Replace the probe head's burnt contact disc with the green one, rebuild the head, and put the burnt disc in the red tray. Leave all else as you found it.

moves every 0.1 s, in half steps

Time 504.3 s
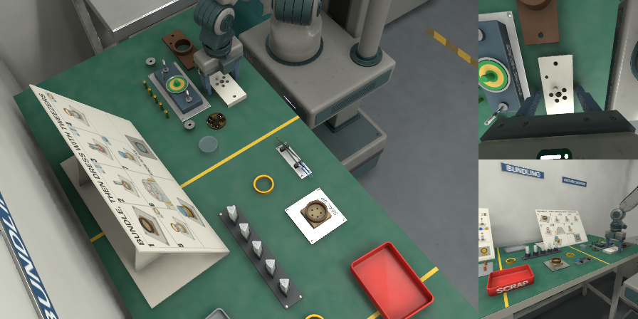C560 R480741444500600500582500557073e524623492

hold
hold
hold
R497480501
R494446500
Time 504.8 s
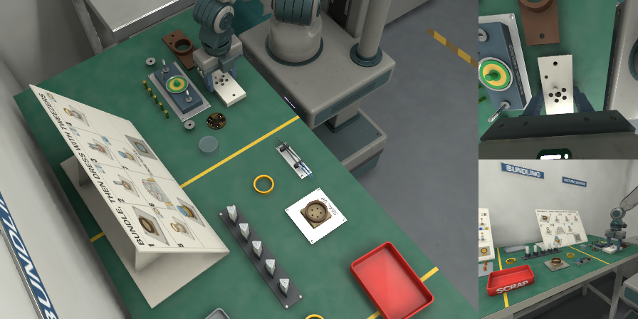C560 R479738444500600500582500557056e524623493

R478420495
R456412492
R428428487
R404460484500502500500
R400492484
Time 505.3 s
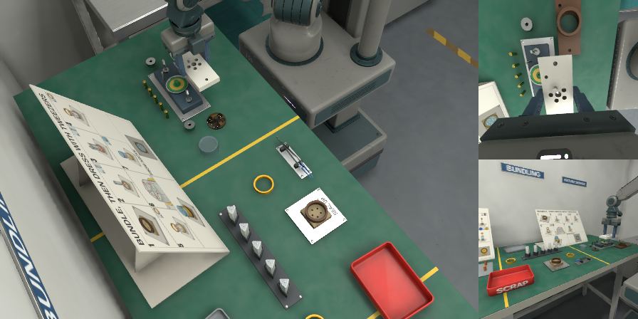C560 R462721441500600500583500556056e524623493

R414510487
R444514492
R474512496
R496506501
hold
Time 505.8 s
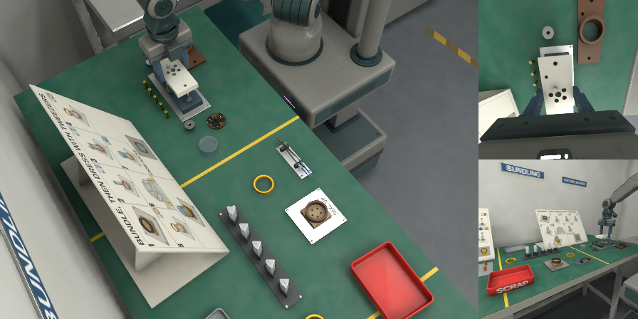C560 R452723440500600500583501556056e518624481

hold
R500500500
hold
R500502500
R502504501
R502506501
R500508500
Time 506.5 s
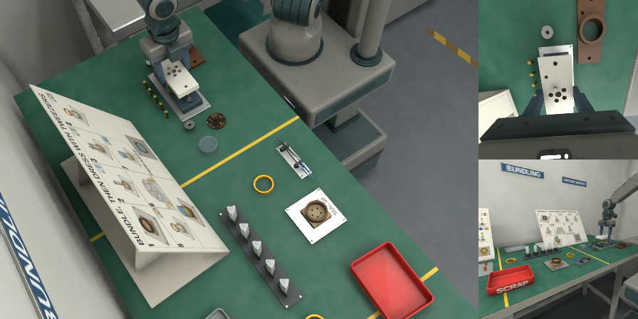C560 R452724440500600500583500556056e518624481

R500510500
R500510500
R500508500
R500508500
R500510500
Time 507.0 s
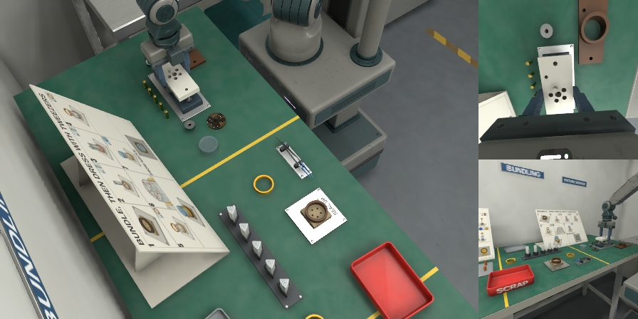C560 R452727440500600500583500556056e517624479

R500510500
R500510500
R500510500
R500510500
R499510502
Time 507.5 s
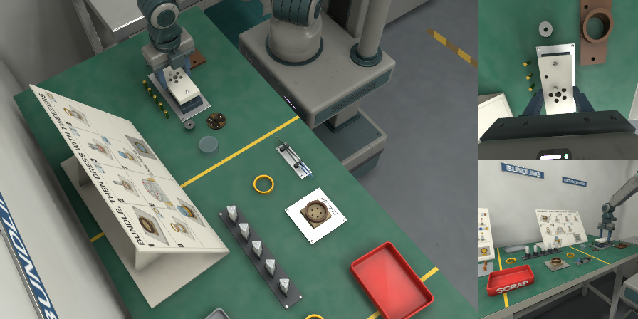C560 R452730440500600500583500556056e516625477

R499510502
R500508500
R501508498
R500510500
R500508500
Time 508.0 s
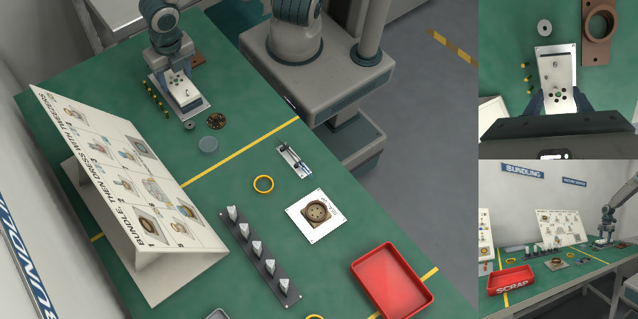C560 R452733440500600500583500556056e515625476

hold
hold
R502500501500500500514
hold
R500500500
hold
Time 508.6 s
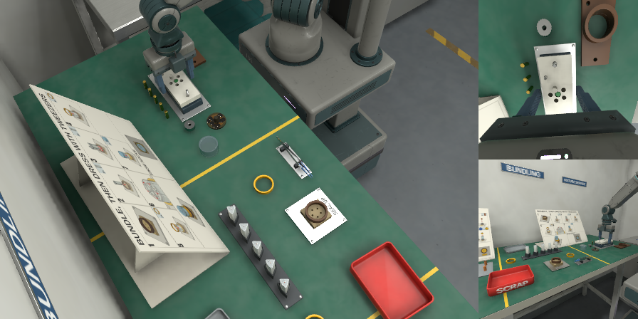C560 R452733440500600500583500556070e515625476

R500492500
R500478500
R495472488500506500500
R490476467500514500500
R485488443501524498460e494512454
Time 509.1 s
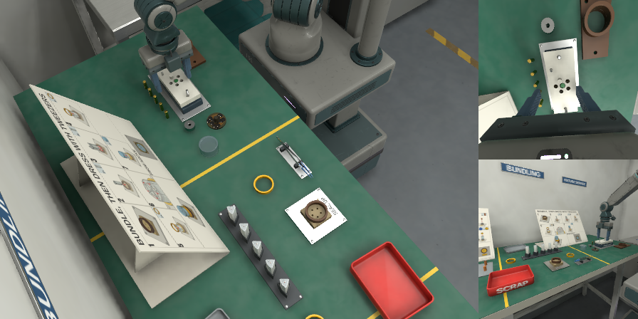C560 R451728435500600500587500550070e516625476

R479498424501532498460
R479508424500534500460
R483520442499528502483
R490522465499518502500
R495516484500508500500
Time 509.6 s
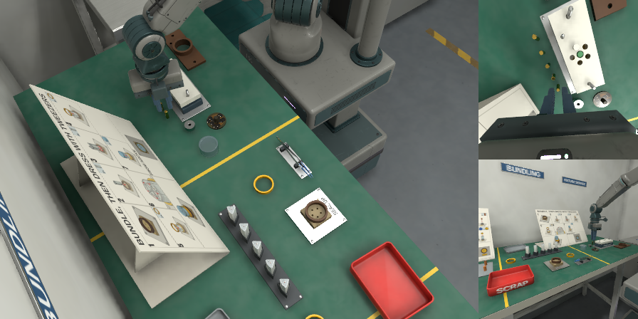C560 R447731420500600501596500528014e512630460

R499508497
hold
hold
hold
R500510500
R500520500
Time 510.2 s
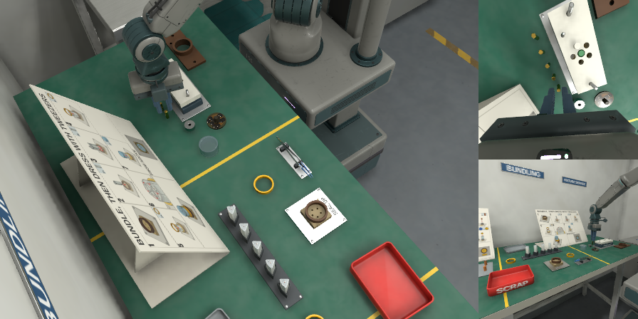C560 R446733420500600500596500528014e512631459

R499522502
R499516502
R500508500
R500504500
R500502500
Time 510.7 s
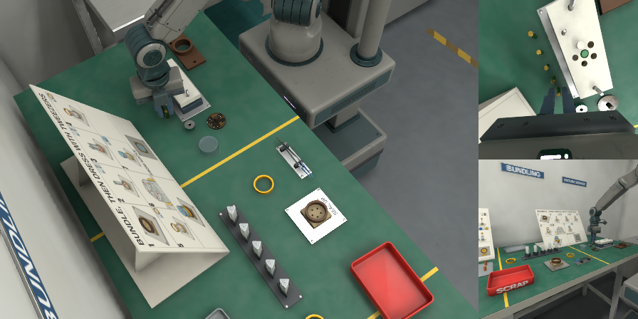C560 R446737420500600500596500528014e511632457

hold
R500500500500500500493
hold
hold
hold
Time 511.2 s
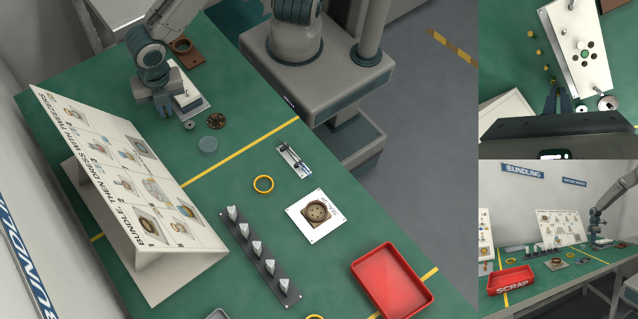C560 R446737420500600500596500528007e511632457

R500494500500500500497
R503466505
R506438514
R514432540
R525448567
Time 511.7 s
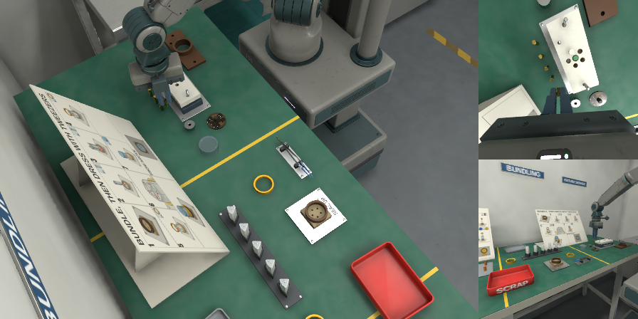C560 R448726424500600500596500528006e514628465

R527476574
R523502564500500500500
R512514535
R505510512
hold
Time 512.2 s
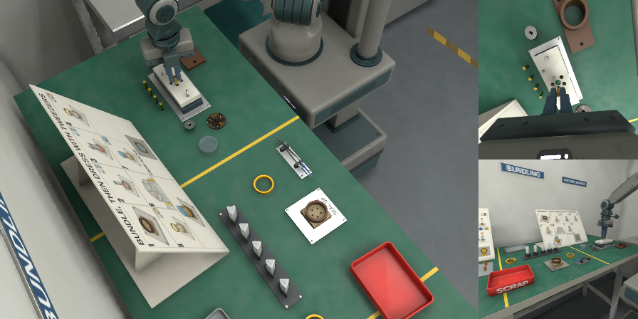C560 R453725437500600500596500528006e518625478

hold
hold
R500502500
R500504500
R500508500
R500510500
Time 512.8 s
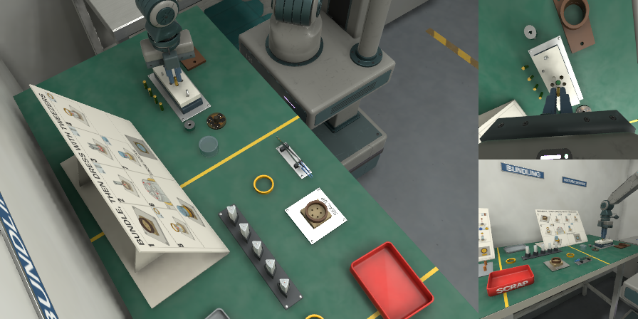C560 R453726437500600500596500528006e518625477

R500512500
R500512500
R500512500
R499510502
R499508502
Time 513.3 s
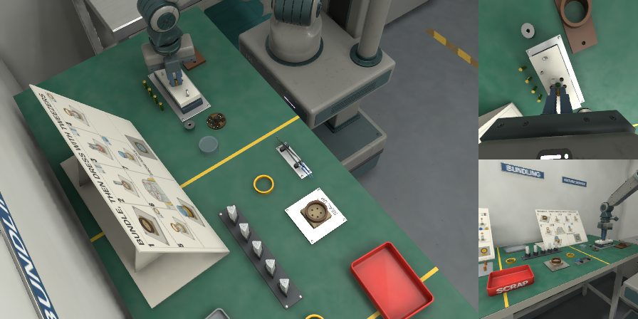C560 R453729437500600500596500528006e517625475

R500504500
hold
hold
R500500500500500500508
hold
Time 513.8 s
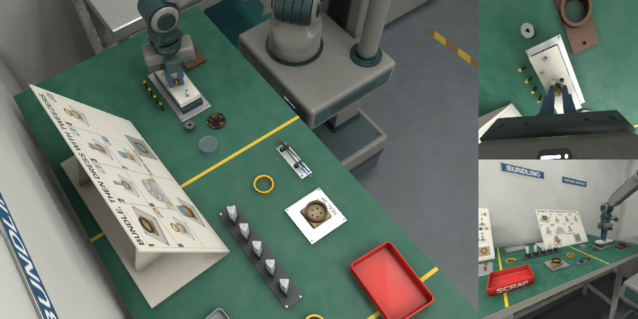C560 R453730437500600500596500528014e517625475

hold
hold
R500492500
R500478500
R494472492500506500500
R480476479500514500500
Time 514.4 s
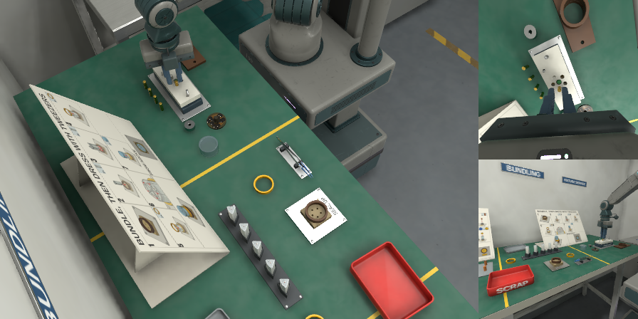C560 R452725436500600500597500525014e517625477

R466492464500524500500
R456508454500532500500
R460524460500534500500
R474538475500528500500
R489536490497518501500
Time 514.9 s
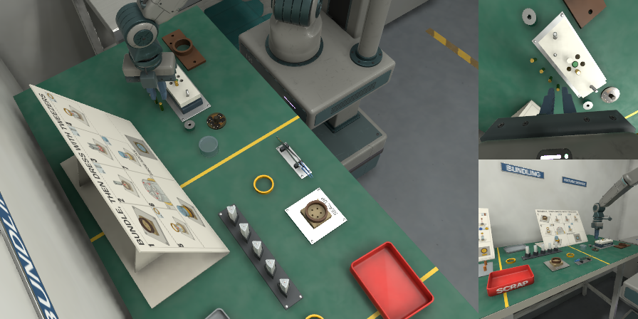C560 R443730427500600501600500499014e512630462

R497522497497508501500
hold
R500502500500500500500
R500500500
hold
hold
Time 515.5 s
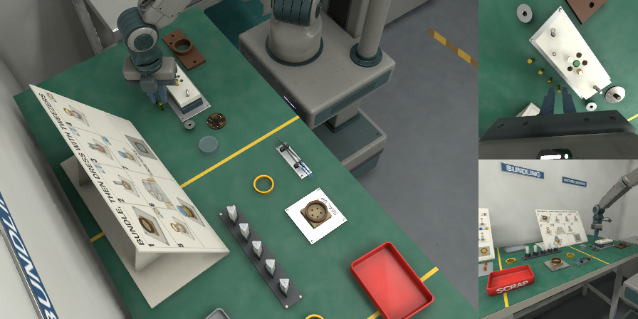C560 R443732426500600500600500497014e511630460

R502512501
R502522501
R500522500
R500514500
R499508502
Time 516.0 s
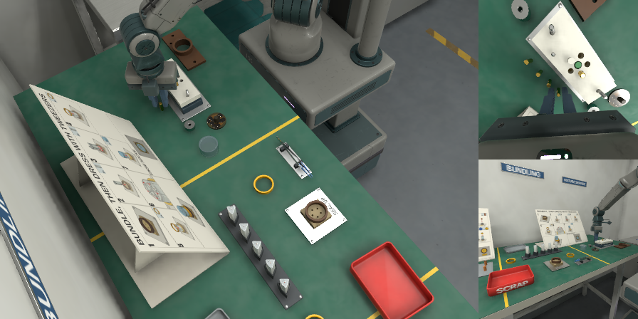C560 R443736426500600500600500497014e510631459

R499504502
R500502500
R500500500500500500492
R500500500
hold
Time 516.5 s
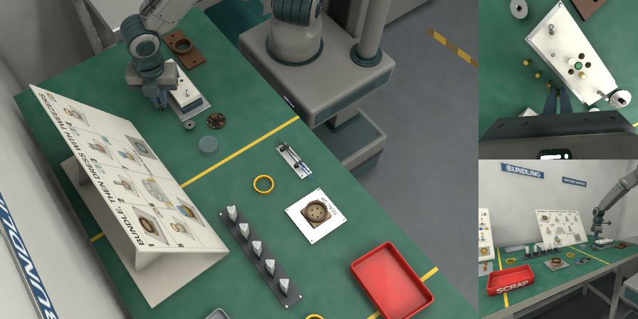C560 R443737427500600500600500497007e510631458

hold
R500498500
R500486500500500500497
R500468500500500500505
R504440506
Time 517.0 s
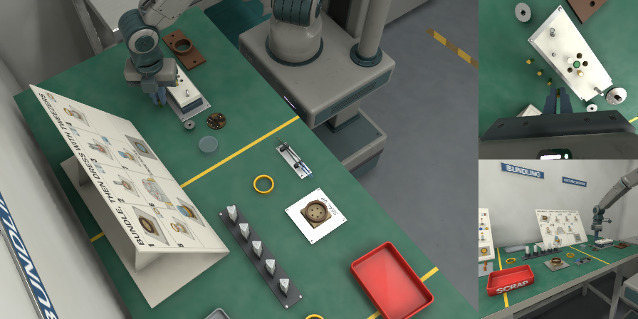C560 R443732427500600500600500497007e511631460

R513422513
R535428541
R557452565
R555496564
R540534545
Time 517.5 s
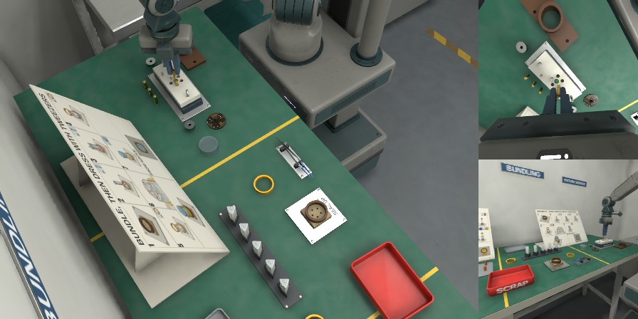C560 R454722439500600499600500496007e519624481

R520536521
R506516508
hold
hold
R500500500
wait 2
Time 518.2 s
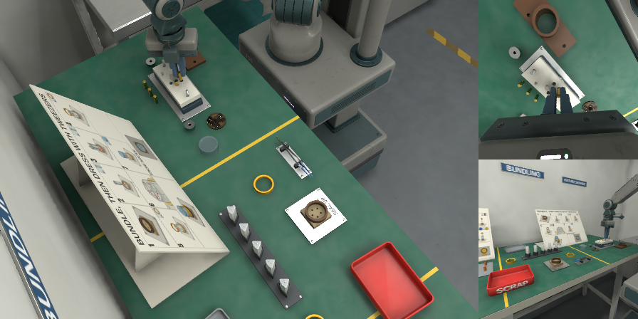C560 R455725441500600500600500497007e520624483

R500504500
R500506500
R500508500
R502508501
R500508500
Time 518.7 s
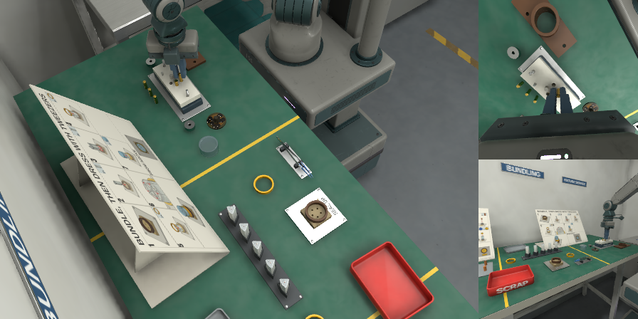C560 R455727441500600500600500497007e519624482

R500508500
R500510500
R500510500
R500508500
R500506500
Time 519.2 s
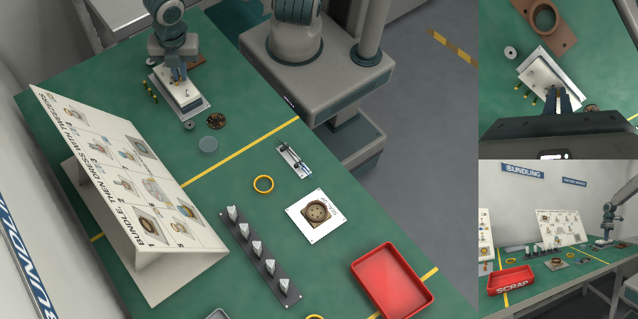C560 R455729441500600500600500497007e519624480

R500504500
hold
hold
hold
R500500500500500500510
R500500500500500500507
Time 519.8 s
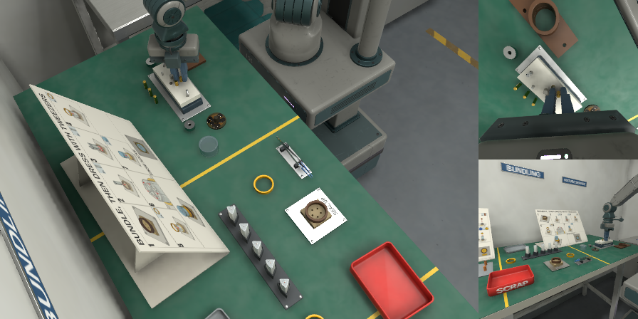C560 R455730441500600500600500497017e519624479

hold
hold
R500492500
R500478500
R489472494500484500500
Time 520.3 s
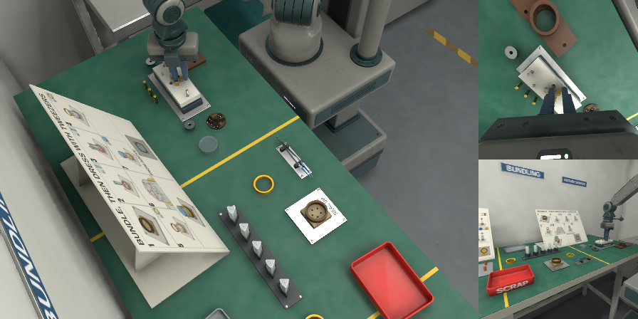C560 R455728441500600500600500497014e519624481

R468476483500458500500
R445490469500430500500
R429504460500408500500
R431520465502402501500
R453538476500414500500e460522441
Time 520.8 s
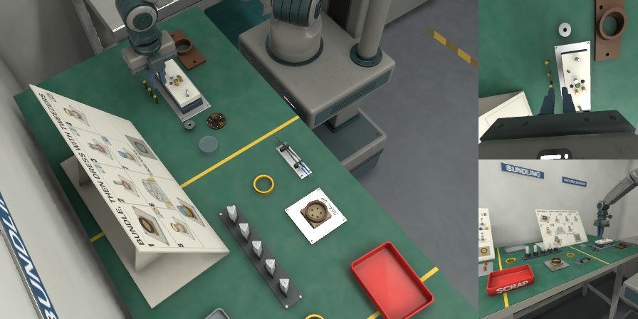C560 R441726433500600500581500559014e511628468

R477540488500440500500e472516462
R491526495500472500500
R498510499
hold
hold
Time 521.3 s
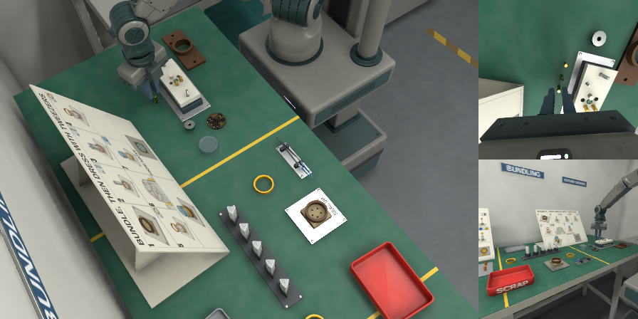C560 R438732431500600500562500579014e507630462

hold
R500510500
R500522500
R499522502
R499514502
